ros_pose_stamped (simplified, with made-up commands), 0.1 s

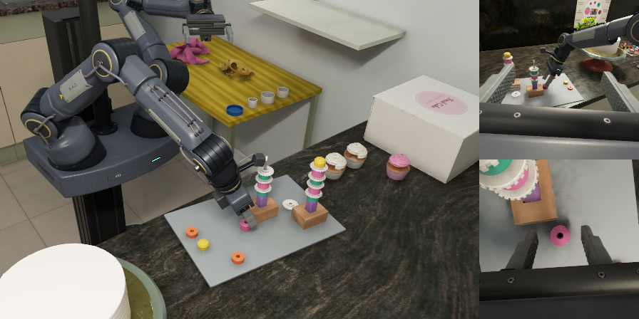R 619 18 54, 13 41 -90, 95 -31 0, 55. L 249 214 352, 82 -56 -7, -57 -82 -1, 110. Camera 1161 -596 786, -56 60 -57, 70 71 6
right_pose: {position: {x: 0.6186, y: 0.0183, z: 0.0545}, orientation: {x: -0.790, y: -0.572, z: -0.178, w: 0.129}}
right_gripper: {position: 0.0547}
left_pose: {position: {x: 0.2488, y: 0.2142, z: 0.3516}, orientation: {x: 0.698, y: -0.219, z: 0.652, w: 0.199}}
left_gripper: {position: 0.1100}

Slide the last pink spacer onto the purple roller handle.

right_pose: {position: {x: 0.6189, y: 0.0182, z: 0.0516}, orientation: {x: -0.788, y: -0.576, z: -0.176, w: 0.130}}
left_pose: {position: {x: 0.2486, y: 0.2141, z: 0.3516}, orientation: {x: 0.697, y: -0.220, z: 0.652, w: 0.199}}
